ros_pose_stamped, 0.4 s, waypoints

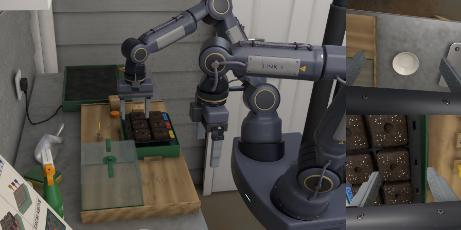R 489 -229 144, 0 0 -100, 100 -1 0, 68. L 375 215 289, 0 0 -100, 0 100 0, 110. Camera 640 1012 822, -19 -86 -48, -98 20 4
right_pose: {position: {x: 0.4888, y: -0.2292, z: 0.1438}, orientation: {x: 0.711, y: 0.703, z: 0.002, w: 0.001}}
right_gripper: {position: 0.0680}
left_pose: {position: {x: 0.3748, y: 0.2154, z: 0.2888}, orientation: {x: 0.000, y: -1.000, z: 0.000, w: 0.001}}
left_gripper: {position: 0.1100}

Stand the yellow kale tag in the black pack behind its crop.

right_pose: {position: {x: 0.5894, y: -0.2578, z: 0.1506}, orientation: {x: 0.714, y: 0.700, z: 0.000, w: 0.003}}
left_pose: {position: {x: 0.3755, y: 0.2155, z: 0.2885}, orientation: {x: 0.000, y: -1.000, z: 0.000, w: 0.001}}
